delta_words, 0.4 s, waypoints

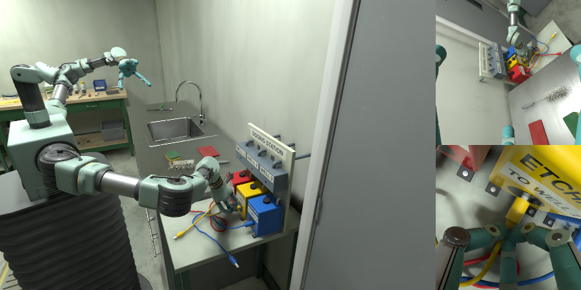R 40 686 819, 38 92 9, 38 -7 -92, 0, tips 0 -8 144, 3 5 140, -3 2 144. L -404 188 1199, 57 38 -73, -81 43 -40, 142, tips 0 82 147, 71 -41 147, -71 -41 147. Base. Camera 1580, -1 42 91, 100 2 0

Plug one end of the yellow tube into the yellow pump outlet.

R right 8 up 2 away 4 tipaway 0 open 42t500530476i473481471m537478455 L right 1 away 1 B500500500
